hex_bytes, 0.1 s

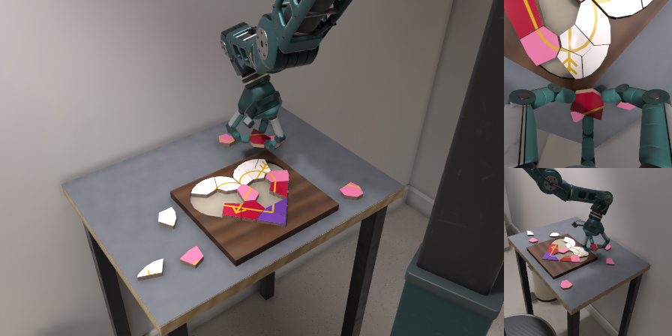R 16 672 989, -2 100 9, -69 -8 72, 43, tips 0 -30 137, 26 15 137, -26 15 136. Base. Camera 731, 0 61 80, 100 0 0

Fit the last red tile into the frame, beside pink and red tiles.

8207F07F87FE807A1FCED800800800800800800800800800800800800
